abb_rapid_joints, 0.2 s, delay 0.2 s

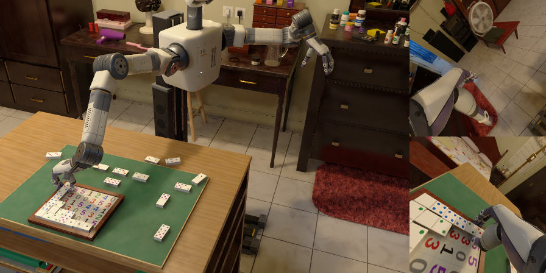R joints -14 110 -56 65 -71 70 -53, 96 -818 862, -13 0 -99, -95 -27 13, 25, tips 14 27 124, 24 66 125, 7 67 125, -10 43 56, -22 42 51. L joints 83 46 -53 107 63 -100 49, 569 214 1110, 0 0 -100, -100 0 0, 96, tips 15 12 123, 21 -106 124, 4 -106 125, -13 -107 122, -28 -104 102. Torso joints 650. Base. Camera 1151 -1399 1814, -50 67 -55, 80 60 2
T_ROB_R: MoveAbsJ [-14.0,109.7,-56.1,64.9,-70.7,69.6,-52.6], vmax, fine, tool0;
T_ROB_R: g_MoveTo 25.3;
T_ROB_R: Set_thumb [14.4,26.6,124.1];
T_ROB_R: Set_index [24.0,66.5,125.4];
T_ROB_R: Set_middle [6.7,67.4,125.1];
T_ROB_R: Set_ring [-9.8,42.8,55.9];
T_ROB_R: Set_little [-22.1,42.2,50.6];
T_ROB_L: MoveAbsJ [83.3,45.7,-53.0,107.2,62.8,-100.5,49.2], vmax, fine, tool0;
T_ROB_L: g_MoveTo 96.0;
T_ROB_L: Set_thumb [15.0,12.0,123.1];
T_ROB_L: Set_index [21.1,-105.6,124.2];
T_ROB_L: Set_middle [4.0,-106.2,125.3];
T_ROB_L: Set_ring [-12.6,-106.9,121.5];
T_ROB_L: Set_little [-28.2,-104.4,102.2];
Set_torso [649.9];
Set_base [0.0,0.0,0.0];

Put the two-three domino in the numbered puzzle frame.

T_ROB_R: MoveAbsJ [-13.1,111.3,-57.4,65.9,-69.7,69.6,-53.2], vmax, fine, tool0;
T_ROB_R: g_MoveTo 43.1;
T_ROB_R: Set_thumb [14.7,17.6,124.2];
T_ROB_R: Set_index [23.8,76.1,125.5];
T_ROB_R: Set_middle [6.7,76.3,125.2];
T_ROB_R: Set_ring [-9.8,41.8,58.9];
T_ROB_R: Set_little [-22.1,41.2,52.6];
T_ROB_L: MoveAbsJ [83.3,45.8,-52.9,107.3,62.9,-100.5,49.2], vmax, fine, tool0;
